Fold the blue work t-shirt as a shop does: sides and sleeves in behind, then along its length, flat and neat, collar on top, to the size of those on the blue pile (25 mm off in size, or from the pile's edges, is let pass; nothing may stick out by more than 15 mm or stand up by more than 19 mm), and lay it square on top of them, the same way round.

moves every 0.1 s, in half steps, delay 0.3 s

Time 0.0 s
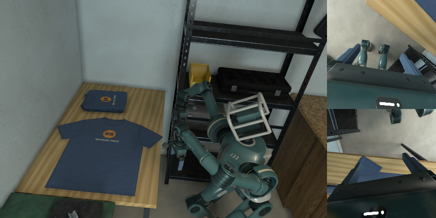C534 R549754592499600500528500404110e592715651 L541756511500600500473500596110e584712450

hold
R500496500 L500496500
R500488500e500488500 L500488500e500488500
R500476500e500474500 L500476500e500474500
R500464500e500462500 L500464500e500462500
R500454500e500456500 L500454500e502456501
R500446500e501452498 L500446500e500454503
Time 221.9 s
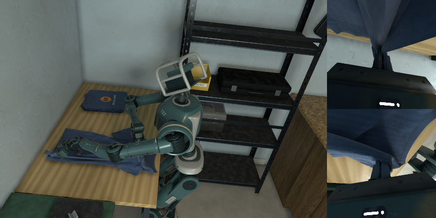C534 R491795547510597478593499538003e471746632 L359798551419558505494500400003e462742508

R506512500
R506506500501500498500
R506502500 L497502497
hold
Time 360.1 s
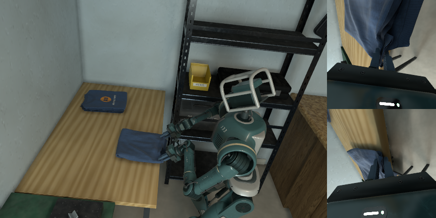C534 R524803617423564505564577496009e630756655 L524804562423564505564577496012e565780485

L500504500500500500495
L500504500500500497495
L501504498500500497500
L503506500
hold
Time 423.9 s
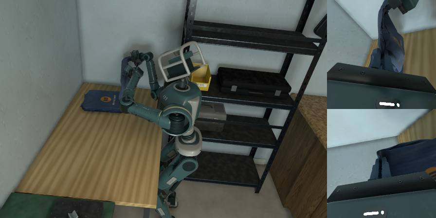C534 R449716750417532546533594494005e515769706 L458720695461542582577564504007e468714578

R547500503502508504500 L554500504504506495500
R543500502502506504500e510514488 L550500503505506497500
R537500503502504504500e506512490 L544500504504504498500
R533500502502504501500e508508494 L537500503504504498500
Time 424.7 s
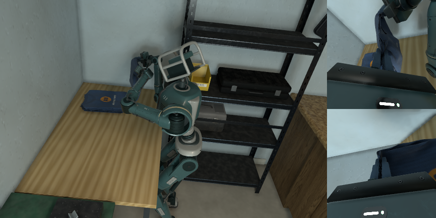C534 R467716751421526555527596494005e521774703 L478719697468539587579561502007e470717581

hold
R500498500
R500500500 L501502498
R500506500 L500508497
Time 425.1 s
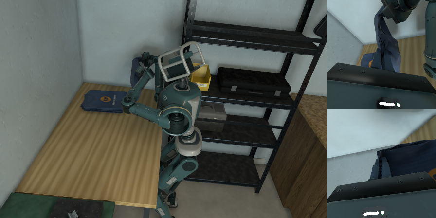C534 R468716751421527555528596493005e521774703 L479719697468539587580560502007e470717582

R499514502 L498516499
R499522502 L500522500
R499528502 L498528499
R496532499 L496532499
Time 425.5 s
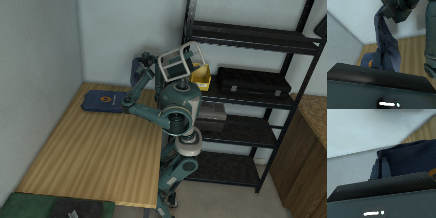C534 R468717751421527555528596493005e522775702 L479721697468539587580560502007e470718582

R486530498500500500500 L486532498500498500500
R472522499500498497500 L471522497499496502500
R463514500498496496500e486498498 L460514495496496505500
R459510499497496495500 L456508496496496505500
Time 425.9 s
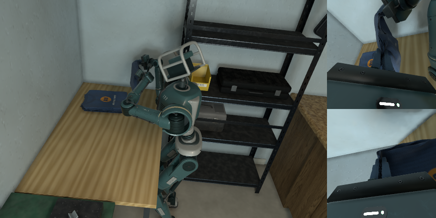C534 R466724751421527555528596493005e525779697 L478727697468539586580561503007e470722581

R457508498498496493500 L456506496497496503500e493490489
R459506499498494493500 L456504496497496503500
R459504499497492492500 L454504495497496503500
R459504499497490492500 L456504496497498503500
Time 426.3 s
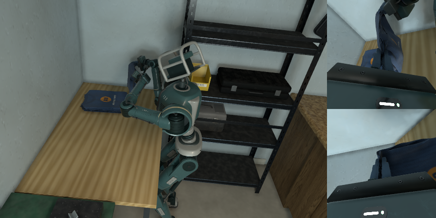C534 R457726750421532552533594493005e522777698 L468730696464540584578563504007e469721579

R459504499495490490500 L456504496497498503500
R460504497495490490500 L456504496497498503500
R462506499495490490500e477480515 L457506495496496502500
R462508499495488490500e475478513 L456506496496496502500
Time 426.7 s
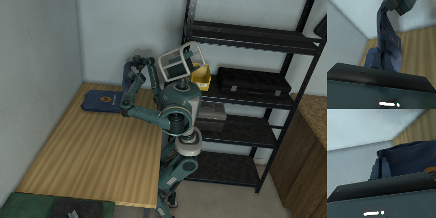C534 R448727750420539545540591492005e518773702 L458731696461541582576565504007e468720577

R462508499495486488500 L457506498496496502500
R464508498495486488500 L460508497496494505500
R467510498493488486500 L463510497496494505500
R467512498493488486500 L463512497496494505500
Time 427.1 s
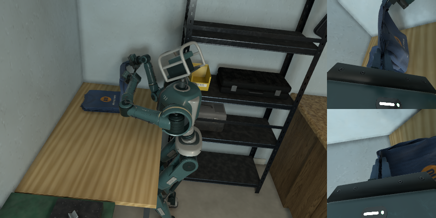C534 R441729750420546537547588493005e514769705 L450732695458543580575566504007e467719577

R467512498493488486500 L463512497497494503500
R467516498495488485500 L463514497499494504500
R467520498495488485500 L463518497498496506500
R467522498495488485500 L463520497498496506500
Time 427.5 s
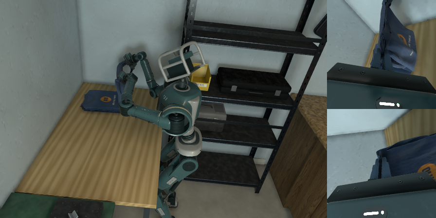C534 R432731749422557526557582494005e510763709 L441735694453544577573569505007e468719577

R466522500495490485500 L463522497499494507500
R466522500499494483500 L461524496e502508501
R466524500499496483500 L464524496502498507500e500510500
R467524498499496483500 L464524496503498508500e500510497
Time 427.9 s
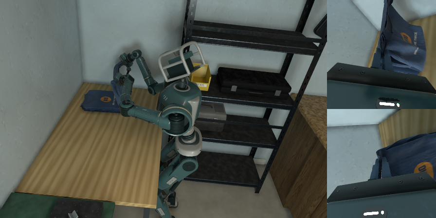C534 R426736749427565519566575496005e507757711 L434739694449543575569572506007e468721578

R467526498499496483500 L466526494503500508500e500518494
R467526498500498482500 L466524494503502508500
R467526498500498484500 L467526495503500508500
R467526498500498484500 L467526498502500507500
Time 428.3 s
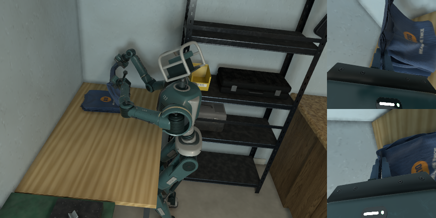C534 R418741748436575516576565498005e502752711 L426745693446539575565575508007e468723578

R469526500499496486500 L470526498503500505500
R470526498500496487500 L470524495503498505500
R473524498501498490500 L474522496502498504500
R476522498501498490500 L477518499502498504500
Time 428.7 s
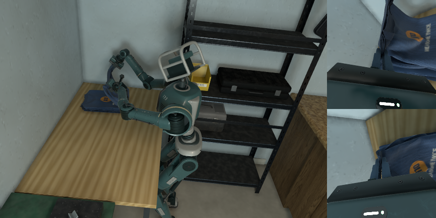C534 R411747748444582514583556499005e496746710 L419750692445535576562578510007e469727578

R480516499499498492500 L482516500502500504500
R487512500500498494500 L486512498
R493506499 L491506498
R497504500 L497502500502498501500
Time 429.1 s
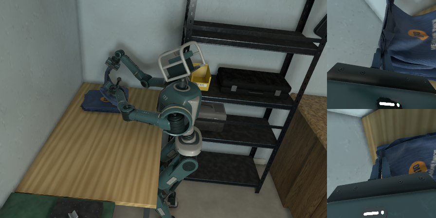C534 R406751747449585513586551501005e492742708 L415754692444533576560579511007e470730580

L498500499
L498498499
hold
hold
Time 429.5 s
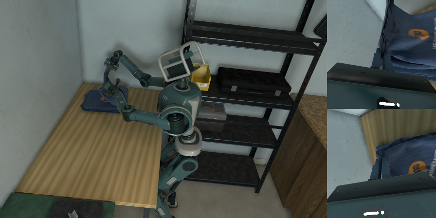C534 R405752747450585513586550501005e491741708 L414755692443532576560580511007e471731580

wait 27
R497502500 L498500499500500503500
R493506499500500503500 L497502500
R486512498500498506500 L496504499
R483518498499498510500 L494504498
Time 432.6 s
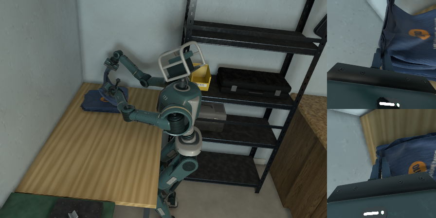C534 R405752747450585513586551501005e491741708 L413755692443532576559580511007e471731580

R480524499500498513500 L491506498500500503500
R479526497501498514500 L491506498
R477526496501498514500 L493506499502502504500
R477526496501500514500 L491506498
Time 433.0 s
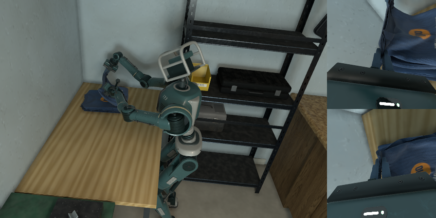C534 R401756747443581512582557502005e492744707 L412756692442531576558581511007e471731581

R480524499501500511500 L491506498
R484522500499500510500 L496504499500500503500
R490516499499500507500 L496502499
R491512498500500506500
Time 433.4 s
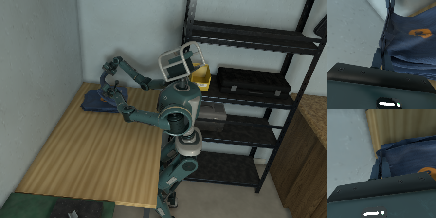C534 R397761746437576512577564503005e493748706 L410757692443530576557581511007e472732581

L498498499
hold
hold
hold
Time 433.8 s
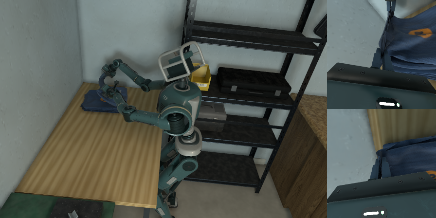C534 R395764746433574512574567502005e494750705 L410758692442530576556582511007e472732581

L500500500500502500529
hold
hold
L500500500
R500500500
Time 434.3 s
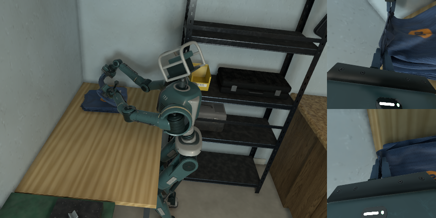C534 R395764746433574512574567502005e494750705 L410758691443530577557582510017e472732581

hold
L501500498
L504496493500498500500
L509490484498498499500
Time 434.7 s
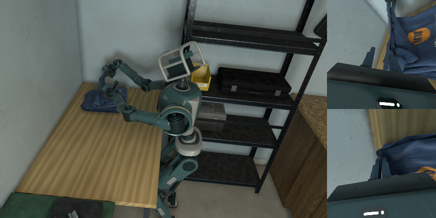C534 R395764746433574512574567502005e494750705 L410758691443530577556582510036e472732581

L514484475498498496500
L517480465497496495500
L523478454493492489500
L526476446492490485500
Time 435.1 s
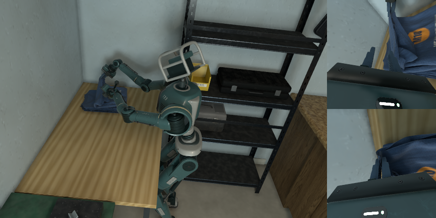C534 R395764746433574512574567502005e494750705 L412756688443531576557581510036e469732576

L524478444491490479500e476466451
L520484446490488475500
L516488453485488474500
L514490459485490474500
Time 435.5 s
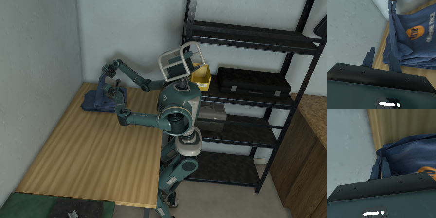C534 R395764746433574512574567502005e494750705 L416752679441539571563577510036e464728565

L512492468485490474500
L509494471485490474500
L505496478485492474500
L504498483487494475500
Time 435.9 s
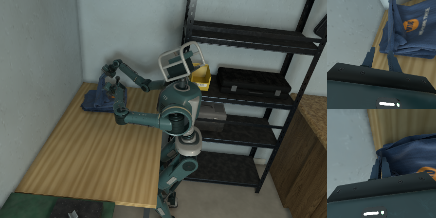C534 R395764746433574512574567502005e494750705 L419749669445556562575565509036e462721561

L505498488487494478500
L503500490489496482500
L502498494490496487500
L500498494494498492500
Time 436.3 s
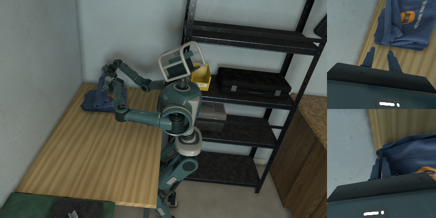C534 R395764746433574512574567502005e494750705 L421748665453571553585551508036e462717563

hold
L500500500498500499500
hold
hold
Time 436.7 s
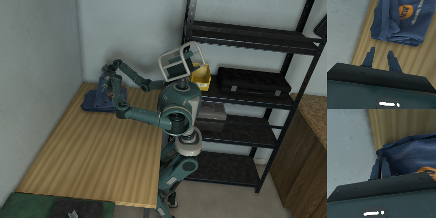C534 R395764746433574512574567502005e494750705 L421748664458577547589544507036e463715565

R497502500 L500502500500500500503
R494506500 L500502500500500500509
R490512499500500503500
R489516498 L500500500500500500511
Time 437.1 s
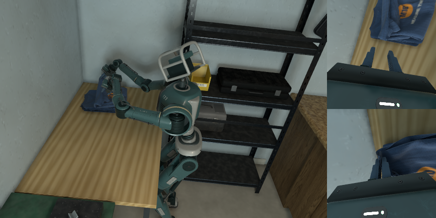C534 R395764746433574512574567502005e493750705 L421748664458578547590544507036e463715566

R486522498500502503500
R484524500500502503500 L500500500500500500515
R482526500500502503500
R482526500500502503500 L500500500500500500517
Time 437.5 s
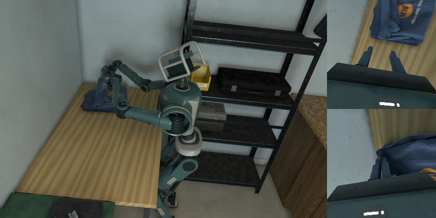C534 R393767746433573512574568502005e493750704 L421748664458578547590544507056e463715566

R482526500499502504500
R483526501500502506500 L500500500500500500518
R486528501502504504500
R487528500502504504500 L500500500500500500515
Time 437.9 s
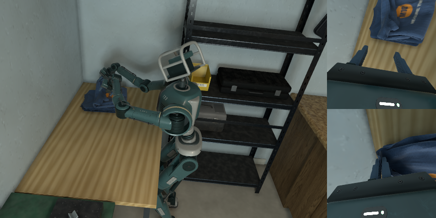C534 R389772746432572513572569501005e491749702 L421748664458578547590544507081e463715566

R487524500500504503500
R490520499500504503500 L500500500500500500506
R492514501502504501500
R496510502502504501500
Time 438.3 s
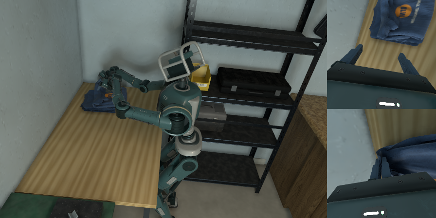C534 R386779746430569515570571499005e490750701 L421748664458578547590544507105e463715566

R497504500
hold
hold
hold
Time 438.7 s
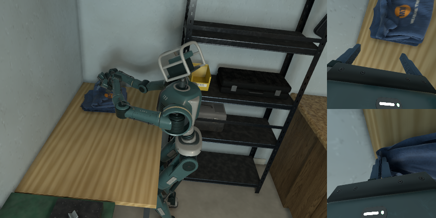C534 R385781746430569518570572498005e489750700 L421748664458578547590544507110e463715566

hold
hold
hold
hold
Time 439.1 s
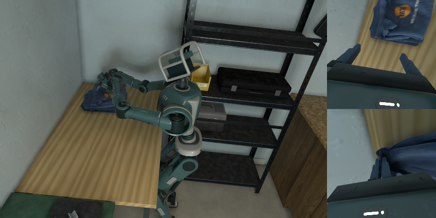C534 R385781746430569518570572498005e489750700 L421748664458578547590544507110e463715566

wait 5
R500500500500500500512
hold
hold
hold
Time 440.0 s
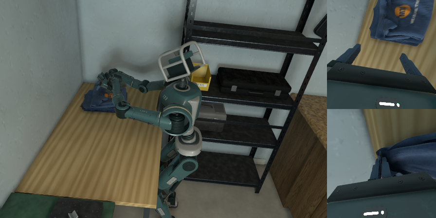C534 R385781746430569518570572498005e489750700 L421748664458578547590544507110e463715566

R499500502502500501504
R497498500
R493496499502502501510
R489494498500504503500
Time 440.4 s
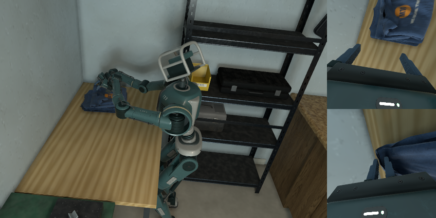C534 R385781746429568518569572498021e489750700 L421748664458578547590544507110e463715566

R486492498500506503512
R482492500503510503500
R482496500505512504500
R482502500505512507500
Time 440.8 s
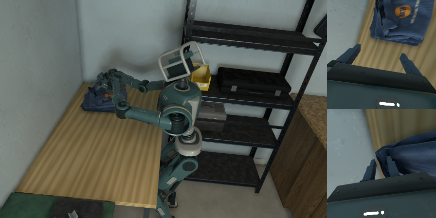C534 R383780746429567519568573497035e488748699 L421748664458578547590544507110e463715566

R484506500505512507500
R486508498506514505500
R487510500505514504500
R484510500503512505500
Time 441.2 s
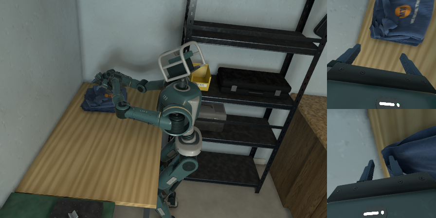C534 R379779746428564527565575494042e486748696 L421748664458578547590544507110e463715566

R483508501503508505500
R484506500503506503500
R487502500502504501500
R490500499502502501500
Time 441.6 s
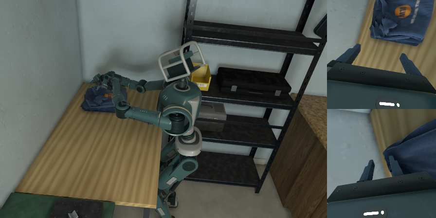C534 R376782745429560536561578490042e483746694 L421748664458578547590544507110e463715566

R494500500
hold
hold
hold
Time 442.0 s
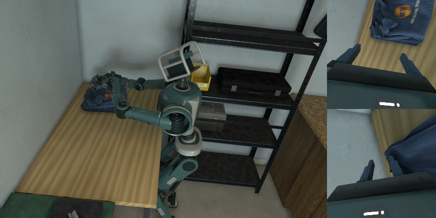C534 R373782745429559538561579490042e480741693 L421748664458578547590544507110e463715566

R500490500
R501480498498500499504
R505466497498498499500
R509458492497494497505
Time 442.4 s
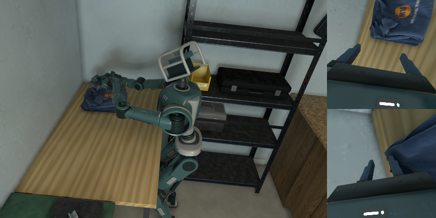C534 R373780745429559538561579490042e480741693 L421748664458578547590544507110e463715566

R517452483497490497500e515534505
R522448471495486496500
R528454455494484495500
R531458445493480496505
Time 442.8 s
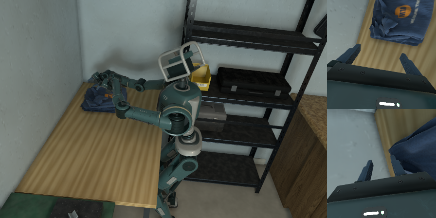C534 R375773744429561534562578491049e483746694 L421748664458578547590544507110e463715566

R533468436493478496500
R533474434493478496503
R536486431491478495500
R537494429491480495503
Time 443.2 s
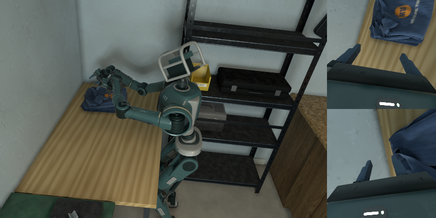C534 R383763731426565520566575497057e488754694 L421748664458578547590544507110e463715566

R537500429491480495500
R536504428491482495503
R534506429493482496500e517530483
R532508435494484495500
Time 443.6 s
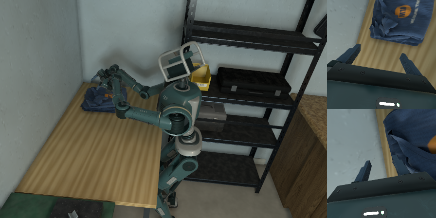C534 R390762718427568507568573502060e493761694 L421748664458578547590544507110e463715566

R530510441494486495500
R525510453495490496503
R518508463497492497500
R511506475
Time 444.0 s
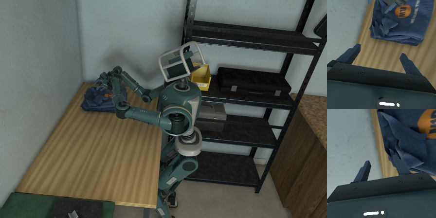C534 R398763704429570495570571507066e497767691 L421748664458578547590544507110e463715566

R506504487498498499500
R501502496
hold
hold
